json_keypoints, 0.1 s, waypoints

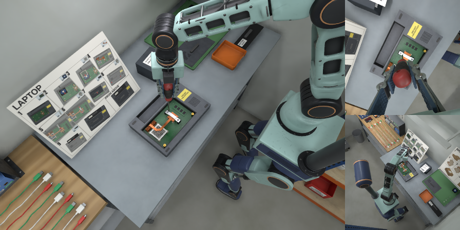R 453 237 198, 0 0 -100, -74 -67 1, 31. Base. Camera 179 574 884, 27 -36 -89, -79 -61 0
{"arm": {"points": [453.7, 237.4, 318.4, 472.2, 254.1, 198.3, 434.2, 219.7, 198.6]}, "base": [0.0, 0.0, 0.000]}

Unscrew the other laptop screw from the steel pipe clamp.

{"arm": {"points": [460.4, 237.7, 315.5, 470.3, 238.8, 195.4, 450.1, 234.3, 195.5]}, "base": [0.1, -0.5, 0.000]}
